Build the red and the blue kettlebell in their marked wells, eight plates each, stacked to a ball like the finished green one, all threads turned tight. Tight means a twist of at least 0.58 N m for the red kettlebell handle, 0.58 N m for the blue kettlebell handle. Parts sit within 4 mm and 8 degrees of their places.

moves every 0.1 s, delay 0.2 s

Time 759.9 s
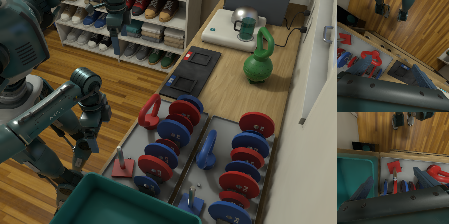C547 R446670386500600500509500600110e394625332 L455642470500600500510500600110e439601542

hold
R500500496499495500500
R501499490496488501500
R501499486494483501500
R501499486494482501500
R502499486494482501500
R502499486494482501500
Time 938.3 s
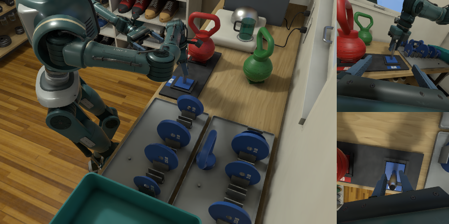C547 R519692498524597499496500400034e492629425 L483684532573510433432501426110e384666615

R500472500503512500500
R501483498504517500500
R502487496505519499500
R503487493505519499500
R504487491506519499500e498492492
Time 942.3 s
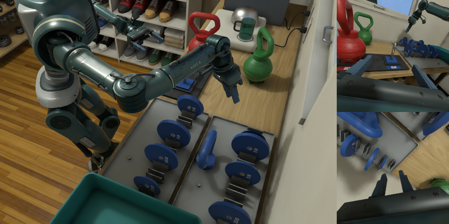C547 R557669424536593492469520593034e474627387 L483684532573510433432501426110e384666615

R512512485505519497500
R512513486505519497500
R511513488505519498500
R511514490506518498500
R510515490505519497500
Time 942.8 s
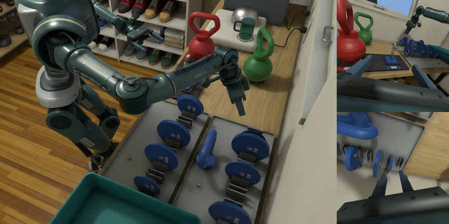C547 R563676416536592488504511599034e476630389 L483684531573510433432501426110e384666615

R509516491505519497500
R509517493505519498500
R507514495504514498500
R503507498502507499500
hold
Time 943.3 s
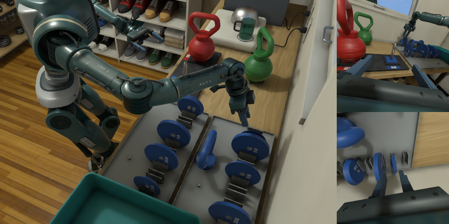C547 R568684412535592484538501592034e478634393 L483684532573510433432501426110e384666615

hold
hold
hold
R507512501499499500500
R513525502e509506515
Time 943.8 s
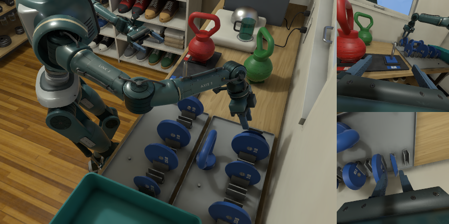C547 R568685411535592484541500591034e478634393 L483684532573510433432501426110e384666615

R514531500
R512528497
R509524496
R507517497
R503509498
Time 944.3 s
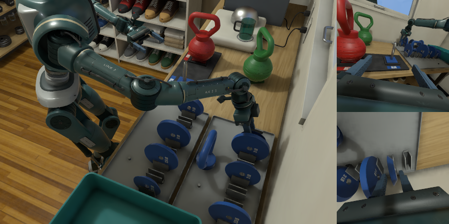C547 R574699411535592484540501591034e483638401 L483684531573510433432501426110e384666615

hold
R500500500
R500500500499500500466
hold
hold
hold
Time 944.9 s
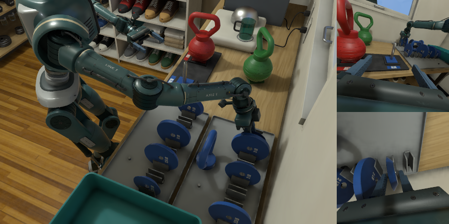C547 R575701410535592483540501591025e483640402 L483684532573510433432501426110e384666615

hold
hold
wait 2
R500489500
R500477500
R501463500500500499500
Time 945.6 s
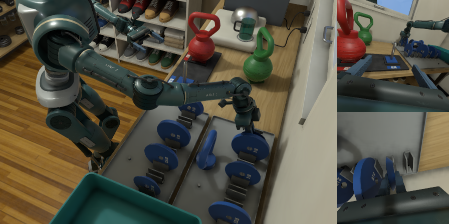C547 R575700410535592483540501592014e483639402 L483684532573510433432501426110e384666615

R500458500500499498500
R500465500496494496500
R500477501491489493500
R497485504489487491500
R494486508489486491500e487493480
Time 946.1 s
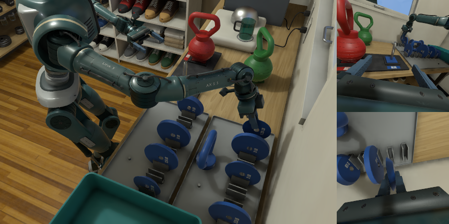C547 R575684410541589481533505594014e481634397 L483684531573510433432501426110e384666615

R489486512489486492500
R486487514489486492500
R484488517490486491500
R482489519489486491500
R480490521489487492500
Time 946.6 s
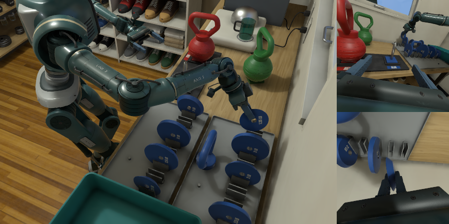C547 R570678416560577477510521597014e474631387 L483684531573510433432501426110e384666615

R479491523489487492500
R479490524488487491500
R478490525488487491500
R478491527488487491500
R478492528488487491500
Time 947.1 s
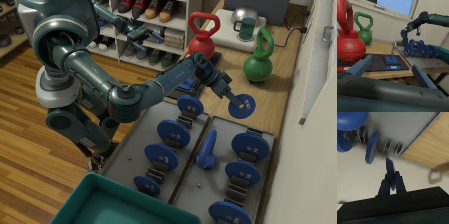C547 R559674429576561479492541591014e469632382 L483684531573510433432501426110e384666615

R478493529488487491500
R477493530488487491500e502500502
R477492531488487491500
R478492532488487491500
R478494532488487491500
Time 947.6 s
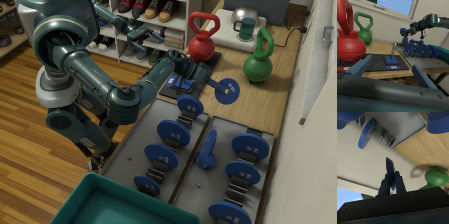C547 R547670444589544488479562576014e469633382 L483684531573510433432501426110e384666615

R478494533487488491500
R478494534487488491500
R477495535487488491500e513505516
R478496536488488491500e514505518
R478496537488488491500e515505520
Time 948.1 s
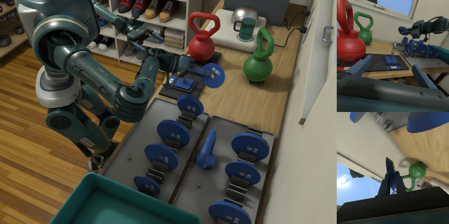C547 R535668462596529501475581554014e474636388 L483684532573510433432501426110e384666615

R478498537487488491500e515507524
R478499537487489490500e516507526
R478501537487489490500e515509529
R479503537486489490500e515506528
R482507534486489491500
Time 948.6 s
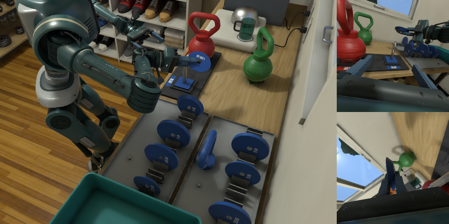C547 R523668481598515516481594528014e482640401 L483684532573510433432501426110e384666615

R484510530487489491500
R487516523487489491500
R490518517487490491500
R495513509492494494500
hold
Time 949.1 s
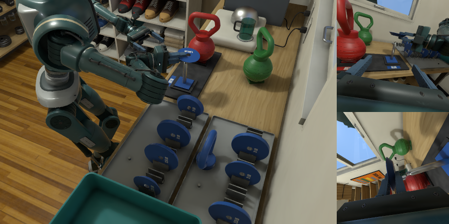C547 R515675496594505533494600501014e486643411 L483684532573510433432501426110e384666615

hold
hold
R499506499500499500500
R497515499500498500500e499504500
R497521498e499508503
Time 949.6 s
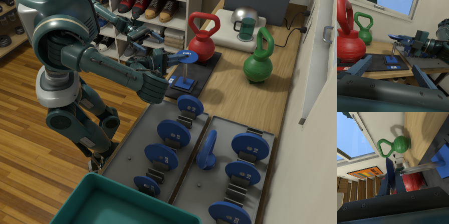C547 R515677496593505535495600498014e486644412 L483684532573510433432501426110e384666615

R499523499e498512505
R500530500e497517507
R501538498e496520508
R501536498e496519508
R501530498e496516508
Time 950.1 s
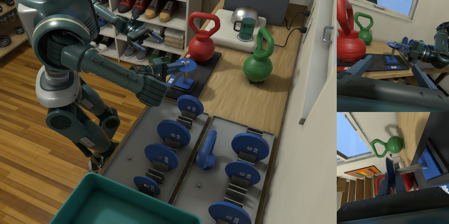C547 R514691496593505537496600499014e485651415 L483684532573510433432501426110e384666615

R501517498
R501506498
hold
hold
R501500498500501500540
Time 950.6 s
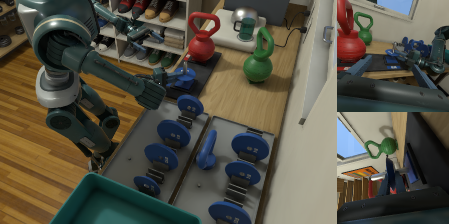C547 R514700496593505537495600498014e484655417 L483684532573510433432501426110e384666615

R501500498500501500540
R501499498500501500540
R501499499500500499535
R500499500500500499500
hold
hold
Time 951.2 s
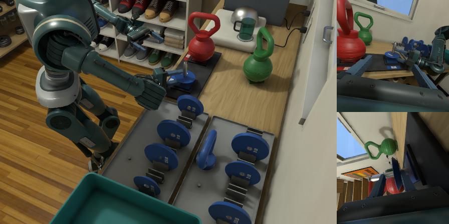C547 R514700496593505537495600498051e484655416 L483684532573510433432501426110e384666615

hold
R498499500
R493499497
R485499494e494507492
R477500491e489513488
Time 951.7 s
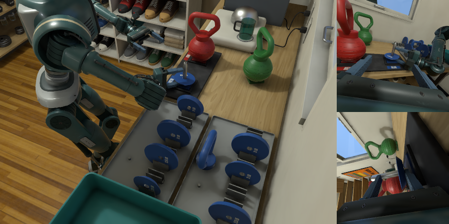C547 R513700496593505536495600498062e484656416 L483684532573510433432501426110e384666615

R472501490499500501494e487515486
R475502491493501504500e491509490
R482502494487502507495e498501496
R485499498484502509500e503496503
R486495501483502509495
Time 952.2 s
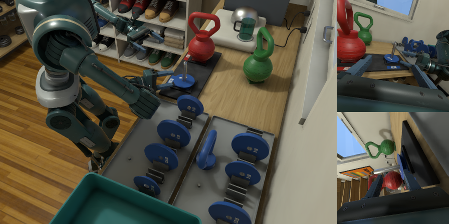C547 R502700491593513534490599489052e480660411 L483684531573510433432501426110e384666615

R488491503483502509500
R491488502483501510495
R495486500484501510500
R499485498484501510495
R502484495484500511500
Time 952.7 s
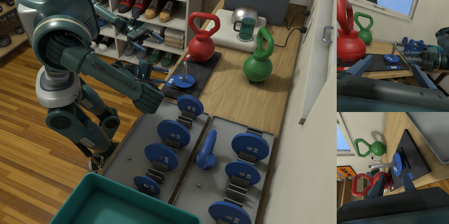C547 R496695492589539524473588460042e483656415 L483684532573510433432501426110e384666615

R504483491484499511497e509475498
R507484486484499511500
R509485482484499511500
R510486477485498511500
R510487473485497512500
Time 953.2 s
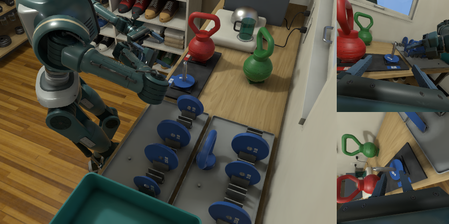C547 R499687486579560510458565437034e487644413 L483684532573510433432501426110e384666615

R511489470485497512500
R511490467485496511500
R512492464485496511500
R512495462485495512500
R511499463485495512500
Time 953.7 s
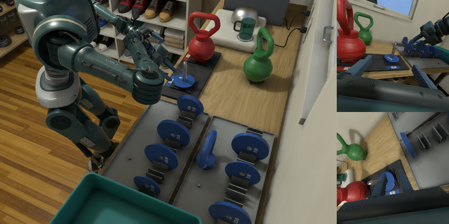C547 R505681470565576496453536419034e482631398 L483684532573510433432501426110e384666615

R510502466485494511500e488486483
R510508473485494511500e494492492
R510512480486495510500e500497500
R506510489491497507500
hold
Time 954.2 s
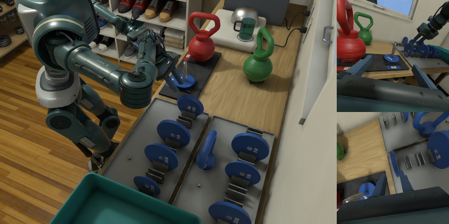C547 R510683454549585480457503410034e477626390 L483683532573510433432501426110e384666615

hold
hold
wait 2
R500501501
hold
hold
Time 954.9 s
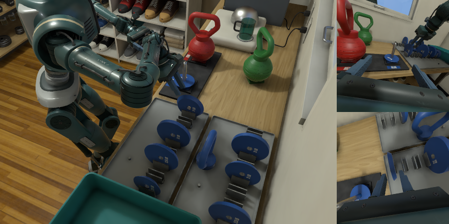C547 R511684453547585478458500409034e477626391 L483684532573510433432501426110e384666615

hold
R506512497500499500500
R511524495
R514528494500499500500
R514525494
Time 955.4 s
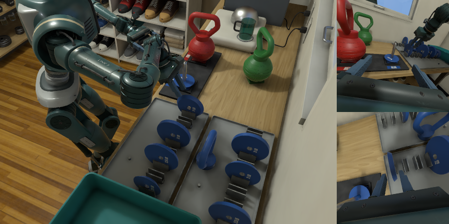C547 R513689452547585478459500409034e477628391 L483684532573510433432501426110e384666615

R512520495
R508515496
R504508499
R501502500
hold
